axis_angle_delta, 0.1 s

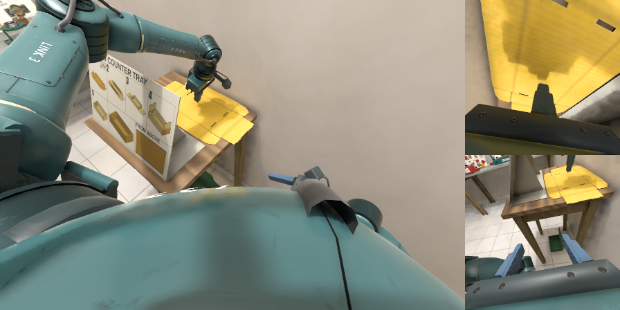R 304 16 48, 21 84 -50, 97 -24 0, 76. L 574 365 42, 5 37 -93, -99 15 1, 0. Base. Head 22 56. Camera 95 26 493, 52 21 -83, 37 -93 0

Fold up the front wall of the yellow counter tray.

right position: 0.0 0.0 0.0
left position: 0.0 0.1 -1.9; rotation: 0.03 -0.90 -0.43 0.2; gripper: 0.0
base: 0.0 0.0 0.0
